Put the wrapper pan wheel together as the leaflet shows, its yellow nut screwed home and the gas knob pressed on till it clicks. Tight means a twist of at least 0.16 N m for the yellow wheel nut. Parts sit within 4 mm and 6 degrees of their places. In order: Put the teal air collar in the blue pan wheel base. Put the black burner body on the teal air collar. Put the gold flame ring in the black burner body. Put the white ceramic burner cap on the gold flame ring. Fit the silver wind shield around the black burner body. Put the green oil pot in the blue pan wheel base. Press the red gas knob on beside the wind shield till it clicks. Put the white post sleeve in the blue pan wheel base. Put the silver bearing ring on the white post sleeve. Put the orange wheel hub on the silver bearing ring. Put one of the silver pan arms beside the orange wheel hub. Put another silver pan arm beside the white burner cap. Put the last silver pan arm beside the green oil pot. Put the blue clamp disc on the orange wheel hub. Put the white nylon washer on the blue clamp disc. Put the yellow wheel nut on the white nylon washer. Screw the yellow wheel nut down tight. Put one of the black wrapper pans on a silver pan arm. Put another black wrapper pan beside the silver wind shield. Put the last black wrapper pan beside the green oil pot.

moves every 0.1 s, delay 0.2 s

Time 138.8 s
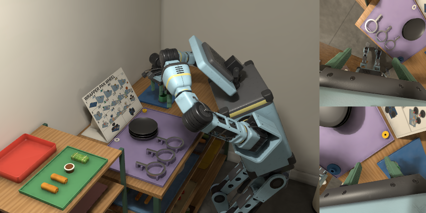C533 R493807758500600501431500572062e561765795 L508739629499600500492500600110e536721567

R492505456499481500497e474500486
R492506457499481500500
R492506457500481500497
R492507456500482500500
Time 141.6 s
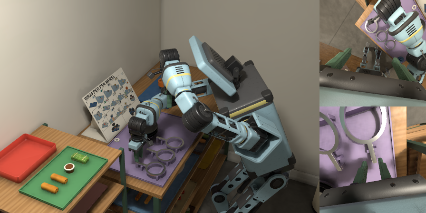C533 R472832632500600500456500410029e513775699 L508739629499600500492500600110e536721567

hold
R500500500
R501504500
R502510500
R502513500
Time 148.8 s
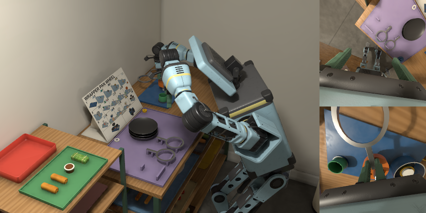C533 R496822834502600500491500600013e563767796 L507739629499600500492500600110e536721567

R501505500
R501505500
R501505500
R501505500
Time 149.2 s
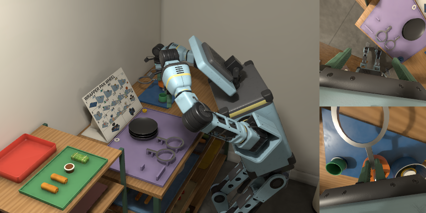C533 R496824834502600500491500600013e563768796 L507739629499600500492500600110e536721567

R501505500
R501505500
hold
R501503500
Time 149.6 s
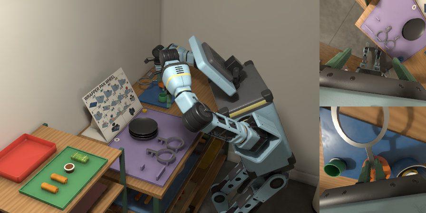C533 R496826834502600500491500600013e563768796 L507739629499600500492499600110e536721567

hold
hold
R500500500500500500500
hold
hold
hold
R500500500
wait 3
R500500500500500500511
hold
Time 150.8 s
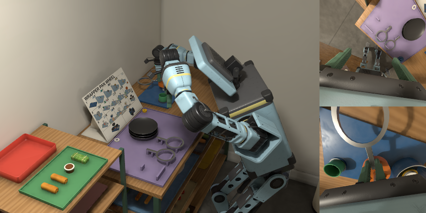C533 R496826834502600500491500600013e563768796 L508739629499600500492500600110e536721567

hold
hold
R500499499
R500493494500501500500
R500488485
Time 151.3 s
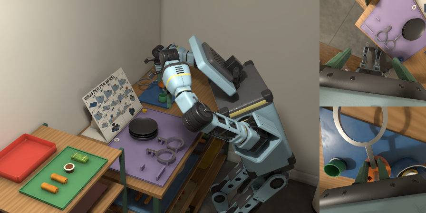C533 R496826834502600500491500600024e563768796 L508739629499600500492500600110e536721567

R499488469500503500500
R497489454500504499500
R496490447500505499500
R496492445499505500500
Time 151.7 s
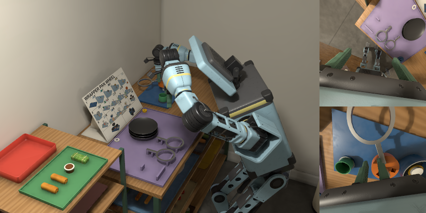C533 R496822824502600501494499600024e567767798 L508739629499600500492500600110e536721567

R496495444499505500500
R496497444499505500500
R496499444499505500500
R496500444499505500503
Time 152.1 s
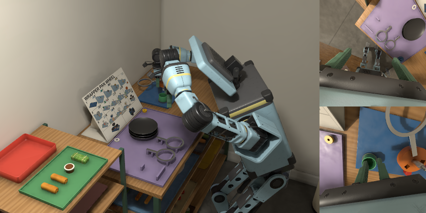C533 R494818800501600501502499600024e571766799 L508739629499600500492500600110e536721567

R496500443499505500500
R495500443499505500500e481501494
R496501445500505499500e480501493
R496501445500505500500e477503491
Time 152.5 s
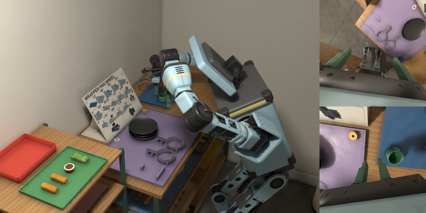C533 R493818776501600500509500600027e567768798 L508739629499600500492500600110e536721567

R496504444500505500500e474504489
R495504445499505500500
R495504445499505500500
R496505445500505500500
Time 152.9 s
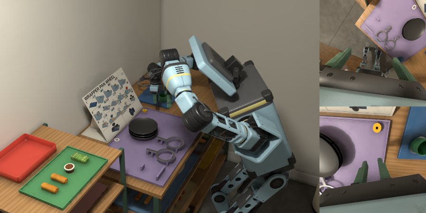C533 R491819751501600501517499599027e557769794 L508739629499600500492500600110e536721567

R496507445500504500500
R496507445499504500500e467505475
R496506445499505500500
R496506446500505500500
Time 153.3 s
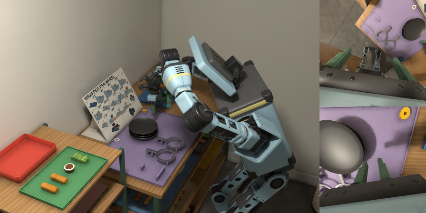C533 R490822727501600500524500597027e543772785 L508739629499600500492500600110e536721567

R496507445500505500500
R495507445500505501500
R495506445500505501500e472504460
R496506445500505500500e474503458
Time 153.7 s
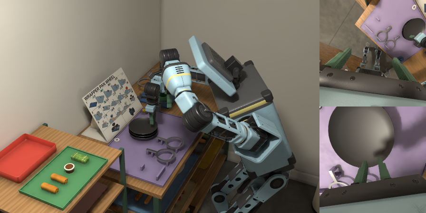C533 R488824703501600500531500595027e529775771 L508739629499600500492500600110e536721567

R495506445499505500500e477504456
R496507446499504500500e480505454
R496507447500504501500e483503453
R496509451500504501503
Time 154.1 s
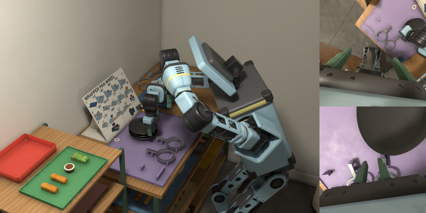C533 R486827679501600500539500592027e518777752 L508739629499600500492500600110e536721567

R497511464499503501500
R498513480499502500500
R499509492
R500503498500500501500
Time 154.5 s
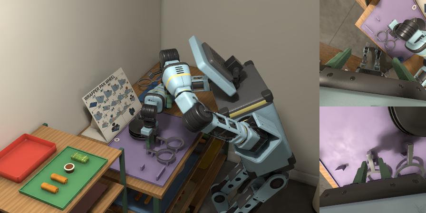C533 R485831660500600500543500590030e512779734 L508739628499600500492500600110e536721567

hold
R500499501
hold
hold
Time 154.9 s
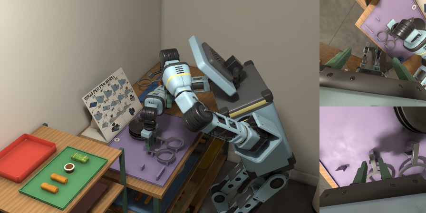C533 R485833659500600500544500590030e512780732 L508739629499600500492500600110e536721567

R500501500
R500506500
R499511500
R499513500
R500512500
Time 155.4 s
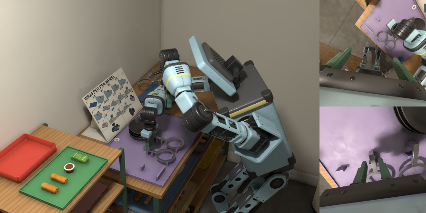C533 R485834659500600500544500590030e512781732 L508739629499600500492500600110e536721567

R500508501
hold
hold
R500500500500500500470
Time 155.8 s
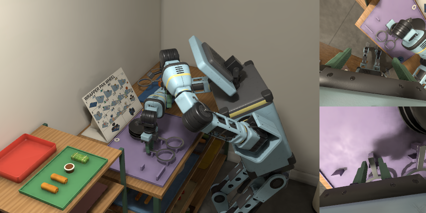C533 R485839659500600500544500590030e513783732 L508739629499600500492500600110e536721567

hold
hold
hold
hold
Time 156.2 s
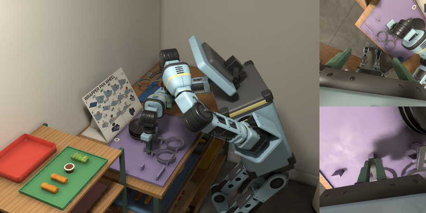C533 R485839659500600500544500590014e513783732 L508739629499600500492500600110e536721567

hold
R500490500
R501479502500499500500
R502470513500496500500
R504467526500493499500
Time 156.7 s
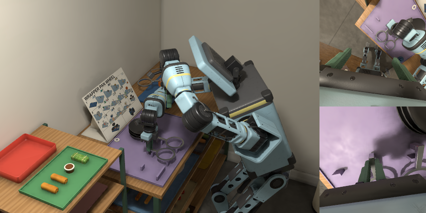C533 R485836659500600500543500590013e513783732 L507739629499600500492500600110e536721567

R506467537500490499500e507481536
R507471543500488499500e510482539
R507472545500488499500e514485541
R507472546500488499500e516486539
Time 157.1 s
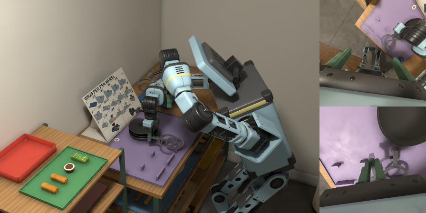C533 R487822672500600500532501595013e514776742 L508739629499600500492499600110e536721567

R507472545500488499500
R507472546500488500500
R507474547500488500500
R507476547500488499500
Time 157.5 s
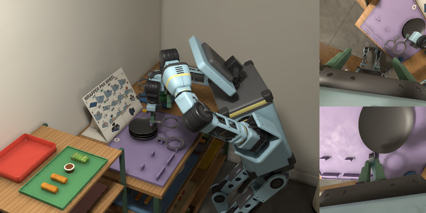C533 R489810692500600499514501599013e521769759 L508739629499600500492499600110e536721567

R507478548501488499500
R507480549501487499500
R508483550500487500500e531491529
R508485551500488500500
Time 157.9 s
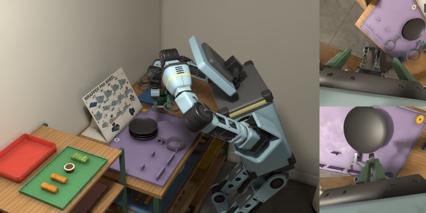C533 R492801710500600500498500600013e531766774 L508739629499600501492499600110e536721567

R508488552500488500500
R508492552500488499500
R508495552500488499500
R507496552500488500500
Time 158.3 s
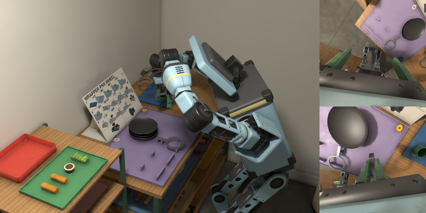C533 R495794735500600499477501597013e545763787 L508739629499600500492499600110e536721567

R508498553501488500500
R508499552501488500500
R508500552500488499500
R508500553500488499500
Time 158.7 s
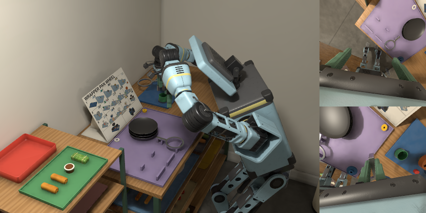C533 R499793759500600500459501591013e560763795 L508739629499600500492499600110e536721567

R508499553501488500500
R508499553501488500500
R507500552500488500500
R507500552500488500500
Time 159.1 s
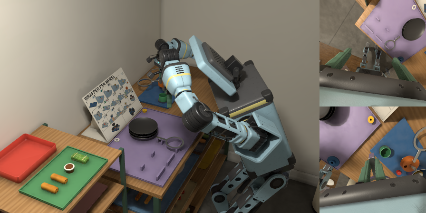C533 R502793782501600500443501582013e571763799 L508739629499600500492499600110e536721567

R507500553501488500500
R508500553501488500500
R507500552501488501500
R507501553501488501500
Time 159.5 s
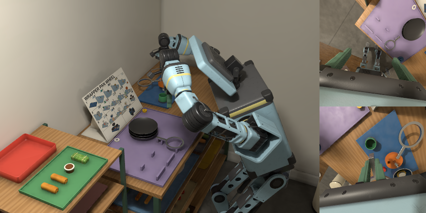C533 R505793805502600499429502571013e577763800 L508739629499600500492499600110e536721567

R507503553501488500500
R506507552501487500500
R505515548501488500500
R505524543501489500500
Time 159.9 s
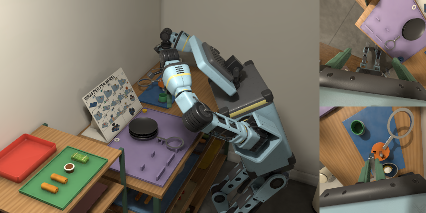C533 R508793826501600499419501558013e576763800 L508739629499600500492499600110e536721567

R503536528502492500500
R500543511502495500500
R499537502
R499526499500499500500
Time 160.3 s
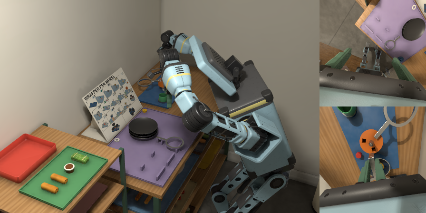C533 R510807844501600500410501544013e571764799 L507739629499600500492500600110e536721567

R499513499
hold
hold
R500499500
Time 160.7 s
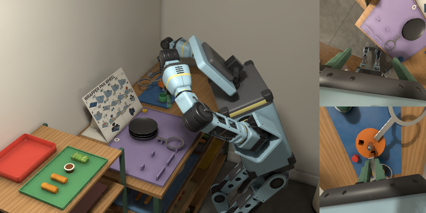C533 R510816844501600500409501542013e573766799 L507739629499600500492500600110e536721567

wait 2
R500501500
R500503500
R500504500
R501505500500499501500
R501505500
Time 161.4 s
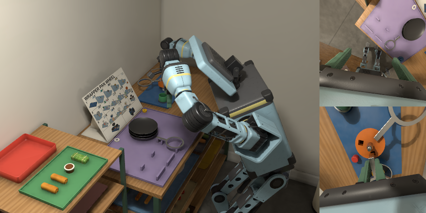C533 R510817844501600500409501542013e573766799 L508739629499600500492500600110e536721567

R500505501
R500505500
R500505500
R500504500
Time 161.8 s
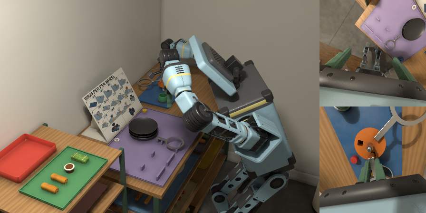C533 R510819844500600500409500542013e573767799 L508739629499600500492500600110e536721567

R500506500
R499508500
R499500501
hold
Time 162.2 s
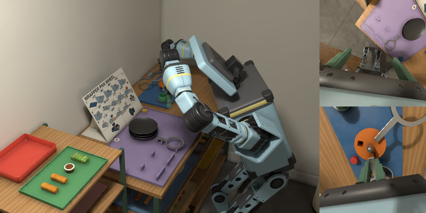C533 R511820844500600500409500542013e574767799 L508739628499600501492499600110e536721567

hold
hold
hold
R500501500
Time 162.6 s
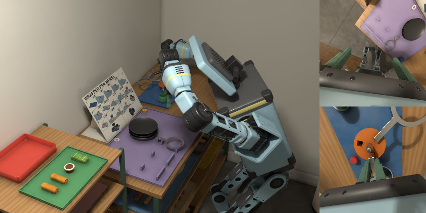C533 R510820844501600500409500542013e573767799 L507739629499600500492500600110e536721567

R500500500
R500496500
R500491500
R500489500
R501490500
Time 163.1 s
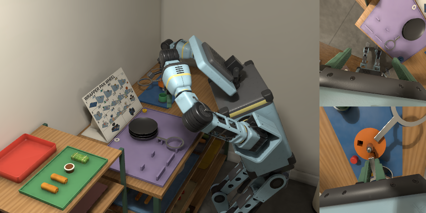C533 R510819844501600500409500542013e573767799 L508739629499600500492500600110e536721567

hold
R500498500
hold
hold
